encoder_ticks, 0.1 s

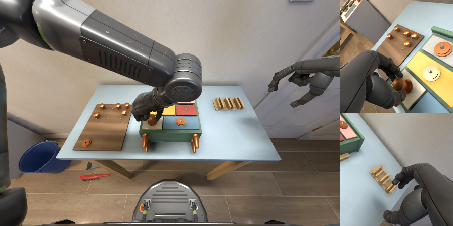R joints 150 88 -109 123 99 -81 19, 380 -345 230, 0 0 -100, 94 33 0, 55, tips 15 12 125, 24 81 125, 6 82 125, -10 40 66, -22 39 59. L joints 134 8 -111 114 110 -99 165, 367 65 137, 0 0 -100, -33 -94 0, 23, tips 15 -27 125, 24 -64 126, 7 -65 126, -10 -41 66, -22 -39 60. Torso joints 211. Base. Head 0 46. Camera 133 -2 468, 60 0 -80, 0 -100 0
3750,3047,805,3451,3172,1121,2262,55,15,12,125,24,81,125,6,82,125,-10,40,66,-22,39,59,3574,2137,781,3349,3301,917,3920,23,15,-27,125,24,-64,126,7,-65,126,-10,-41,66,-22,-39,60,211,0,0,2048,2049,2570

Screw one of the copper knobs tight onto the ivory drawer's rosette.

3750,3047,805,3451,3172,1121,2262,55,15,11,125,24,81,125,6,82,125,-10,40,66,-21,39,59,3577,2153,790,3389,3250,932,3861,6,17,-46,120,23,-58,124,6,-57,123,-10,-41,63,-21,-40,58,211,0,0,2048,2049,2570
